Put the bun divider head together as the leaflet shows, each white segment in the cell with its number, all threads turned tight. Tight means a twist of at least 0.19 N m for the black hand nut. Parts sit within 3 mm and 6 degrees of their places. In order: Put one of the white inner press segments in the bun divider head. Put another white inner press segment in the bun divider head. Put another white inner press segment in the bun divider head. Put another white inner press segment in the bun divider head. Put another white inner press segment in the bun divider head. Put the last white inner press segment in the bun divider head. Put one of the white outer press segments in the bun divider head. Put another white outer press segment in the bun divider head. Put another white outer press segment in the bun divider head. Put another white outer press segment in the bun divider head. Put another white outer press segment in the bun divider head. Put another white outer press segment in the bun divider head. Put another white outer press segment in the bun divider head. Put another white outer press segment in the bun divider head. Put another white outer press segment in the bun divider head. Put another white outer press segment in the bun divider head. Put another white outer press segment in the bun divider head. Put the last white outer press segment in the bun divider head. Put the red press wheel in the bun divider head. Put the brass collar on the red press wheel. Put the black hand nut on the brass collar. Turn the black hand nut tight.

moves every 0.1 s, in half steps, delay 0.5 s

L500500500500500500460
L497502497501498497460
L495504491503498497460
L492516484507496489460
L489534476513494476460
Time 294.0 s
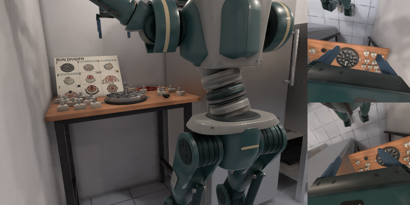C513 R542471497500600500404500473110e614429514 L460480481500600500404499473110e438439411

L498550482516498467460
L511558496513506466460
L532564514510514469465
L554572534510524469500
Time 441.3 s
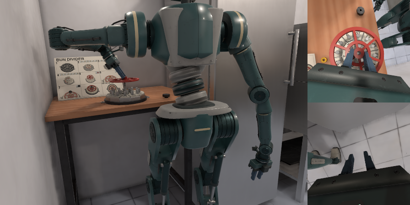C513 R638676510493597524597500526030e624550492 L458530551553585499497500400030e402480481

L500534500
L500528500
L499518498
L500508500500500500511
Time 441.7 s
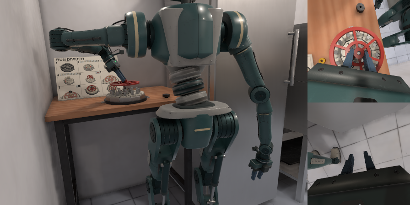C513 R638676510493597524597500526030e625550492 L458535551553585498497500400030e402481481

hold
hold
hold
L497498499
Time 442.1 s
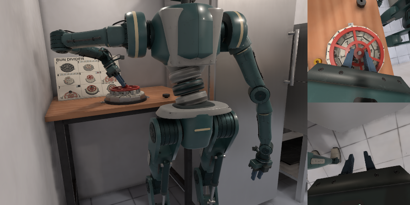C513 R638676510493597524597500526030e625550492 L458542551553585498497500400030e402482482

L491486503499506503500
L479472512501516508500
L457468530504538518500
L439472549507558527500
L438486564511570530500e527480588
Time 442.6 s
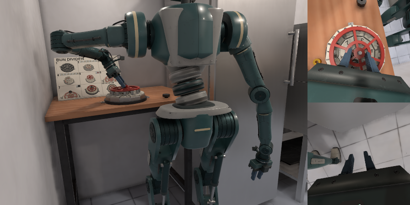C513 R638676510493597524597500526030e625550492 L458543551553585498497500400041e402483482

L446498574516576533500
L463514581519576531500
L480534588523576528500
L498568592527572522500
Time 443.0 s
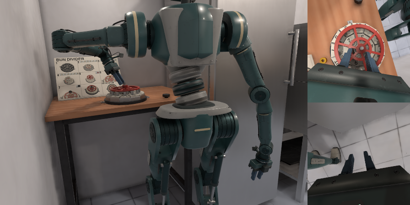C513 R638676510493597524597500526030e625550492 L452538554546588492482501402041e403481487

L512592587527566518500
L513578561519546512500
L510548535511526507500
L505524515507512502500
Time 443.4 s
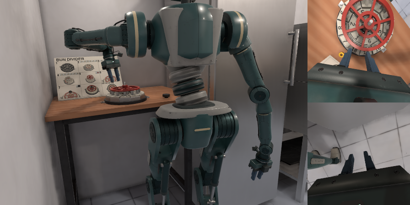C513 R638676510493597524597500526030e624550492 L441537569518597485433501426041e410478506

L502510506
L501504502
hold
hold
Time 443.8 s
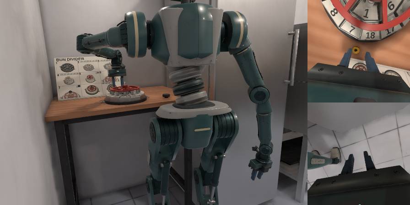C513 R638676510493597524597500526030e624550492 L442552587501600497407499463041e418484518

L500500500
hold
L500506500
L500514500
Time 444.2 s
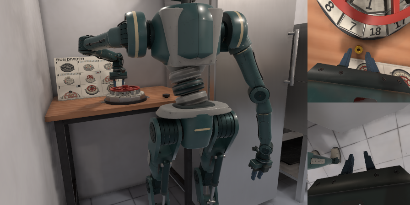C513 R638676510493597524597500526030e624550492 L442555589500600500405500468041e419485519

L500524500
L500528500
L500526500
L500520500501500502481
hold
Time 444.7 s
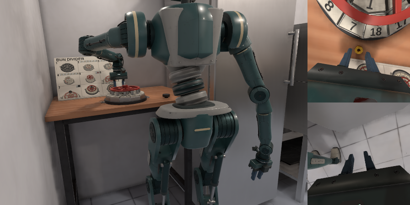C513 R638676510493597524597500526030e624550492 L443556589500600500405500468041e419486519

L500502500502500499500
hold
hold
hold
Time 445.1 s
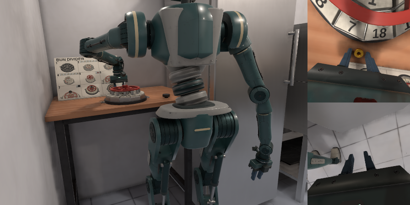C513 R638676510493597524597500526030e624550492 L443562589500600500405499468041e419488520

L500498500
L500484500500500500490e499486503
L501462497
L508430480
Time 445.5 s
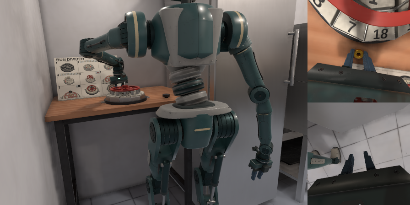C513 R638676510493597524597500526030e624550492 L443563589499600501405500468027e419489520

L518406455
L533392419
L545396387497500499500
L552414369
L549442375e470476434
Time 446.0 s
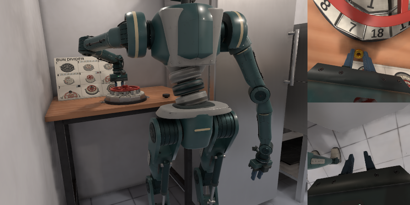C513 R638676511493597524597500526030e625550492 L443559589499600501405500468027e419486519

L535474407
L521498446
L510514475
L504518492
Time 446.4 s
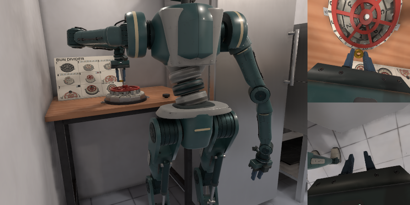C513 R638676510493597524597500526030e625550492 L450535568499600502405500468027e410477507

L500512500
L500506500
hold
hold
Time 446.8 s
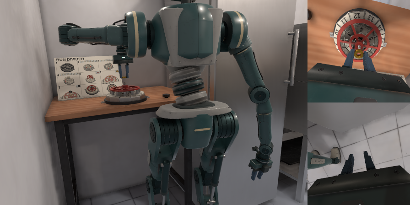C513 R638676510493597524597500526030e624550492 L457530552499600501405499468027e406474496

hold
L500502500
L500506500497500499500
L500512500
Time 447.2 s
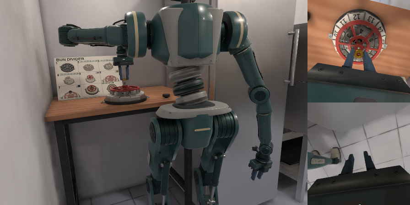C513 R638676510493597524597500526030e625550492 L457533551499600500405499468027e406475496

L500516500
L500518500
L500520500
L500520500
L500518500
L500510500
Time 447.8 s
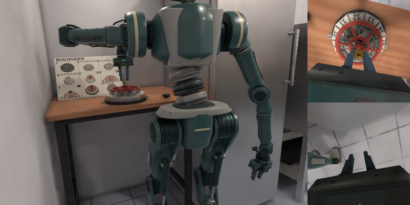C513 R638676510493597524597500526030e625550492 L457534551500600499405500468027e406476496

L500506500500500500510
L500502500500500500509
hold
hold
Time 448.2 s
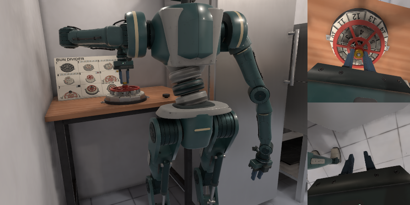C513 R638676510493597524597500526030e625550492 L457539551500600499405500468027e406477497

L502498499
L509484495500492500500
L524470489500480500500
L555466481498458501500
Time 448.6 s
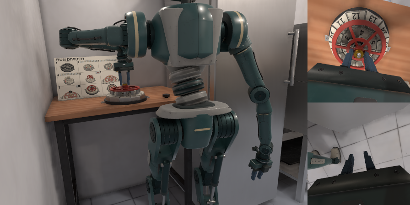C513 R638676510493597524597500526030e625550492 L457540551500600499405500468033e406478497

L584470475498436501521e522480550
L601482475499420503500e535478570
L609494483500414500500e548484583
L607500496500412500500
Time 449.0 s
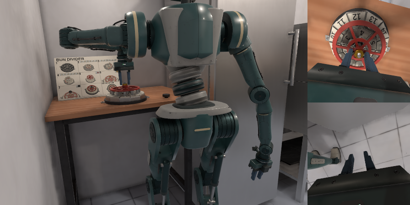C513 R638676510493597524597500526030e625550492 L458539550500600499406500466036e406478497

L606504505500412500500
L604516519499414498500
L602536530499414498500
L597570540500416500500e594530573
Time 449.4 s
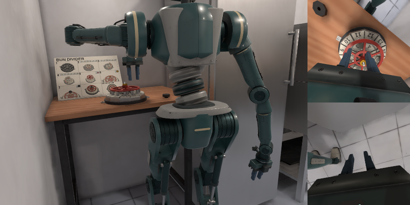C513 R638676510493597524597500526030e624550492 L471533546499600499424499435042e411474507

L587594542500426500500
L560578532500448500500
L531548521502472499500
L510522511502488499500
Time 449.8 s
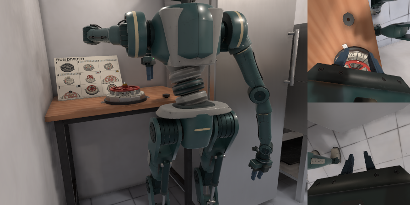C513 R638676510493597524597500526030e624550492 L498534547499600500487500401057e426473527

L503510503501494497500
L501504502
L498500501500500500500
hold
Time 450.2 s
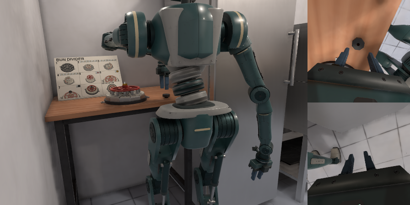C513 R638676510493597524597500526030e625550492 L516550555498600499539500408057e444481540

L500500500
hold
L500506500
L498514501
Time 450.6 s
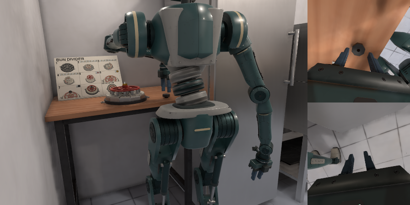C513 R638676510493597524597500526030e625550492 L518554556500600500545500411057e446483541

L498526501
L499532503
L500528500
L500520500500502500479
hold
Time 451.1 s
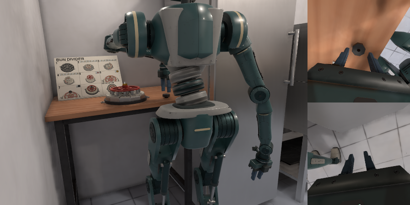C513 R638676510493597524597500526030e625550492 L517554556499600500545500411057e446483541

hold
hold
L500498500500498500500
L491484499500490500500
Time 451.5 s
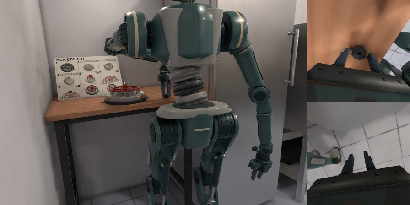C513 R638676510493597524597500526030e625550492 L517560557499600499545500411057e446487541

L476462498500480500490
L447430495500456500500
L420404494500432500500
L402392494498418501500e413436439
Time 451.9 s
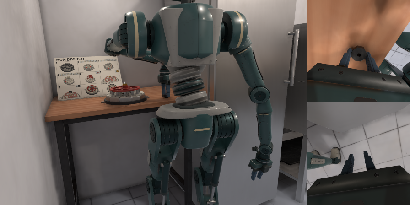C513 R638676510493597524597500526030e625550492 L517561557499600499544500410042e447487541

L397396492498414501500
L397418492499412503500
L395444490499410503500
L395472490496410501500
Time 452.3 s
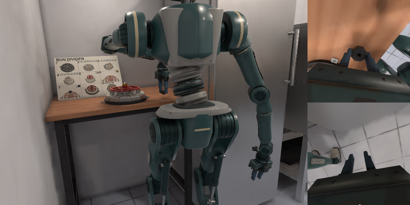C513 R638676510493597524597500526030e625550492 L511553556499600500560500420042e440483538

L396490492498412501500
L396500492499414503500
L408502492499422503500e464502428
L432504494499442503500
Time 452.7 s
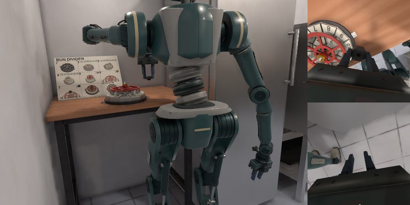C513 R638676510493597524597500526030e624550492 L490531554500600500596500472042e422472522

L459506497501466502500
L483512500500486500500
L496518499
L500514500
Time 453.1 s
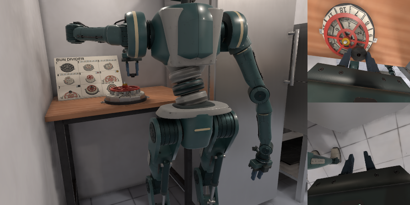C513 R638676510493597524597500526030e625550492 L467528552500600499593500537042e409472504

hold
hold
L500500500
hold
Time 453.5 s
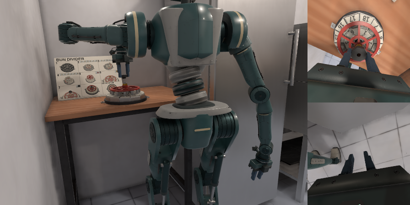C513 R638676510493597524597500526030e625550492 L457529551500600499577501563042e406473496

hold
L504502499501500502500
L506504498
L504510499
L501514497
L499514498
L500512500500508500500
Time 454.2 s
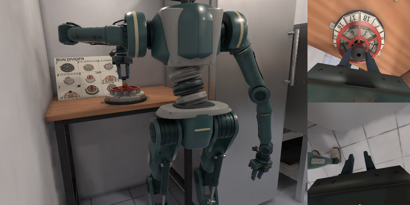C513 R638676510493597524597500526030e625550492 L457531551500600499577501563042e406473496

L500508500500546500500
L500502500500586500500
L498502501500604500500e500498500
L498502501500606500500
